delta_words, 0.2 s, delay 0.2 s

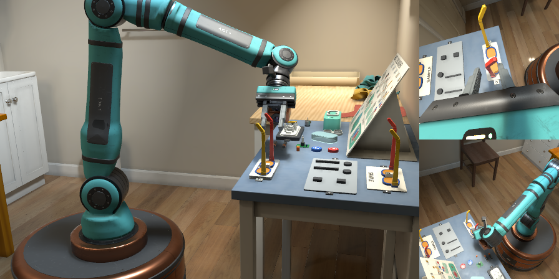R 166 319 1273, -21 70 -68, -96 0 30, 38. Camera 432, -1 27 96, 100 3 0

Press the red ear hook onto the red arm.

R right 4 up 8 away 14 tipaway 0 open 32
